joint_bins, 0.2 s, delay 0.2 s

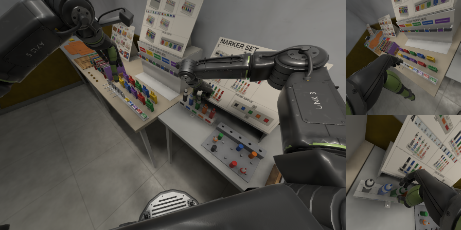R joints 105 34 -113 92 74 -99 131, 533 -259 110, -1 0 -100, 26 -97 0, 28, tips 15 25 124, 24 68 125, 6 68 125, -10 41 60, -22 41 54. L joints 100 28 -70 91 -114 97 -123, 555 99 300, 0 0 -100, -100 0 0, 96, tips 15 12 123, 21 -106 124, 4 -106 125, -13 -107 122, -28 -104 102. Torso joints 377. Base. Camera 100 -17 523, 64 -14 -76, -21 -98 0

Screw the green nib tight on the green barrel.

132 156 125 146 111 180 54 75 128 128 128 128 128 128 128 128 128 128 128 129 128 128 129 128 128 128 128 128 128 128 255 128 128 128 128 128 128 128 128 128 128 128 128 128 128 128 128 128 128 128
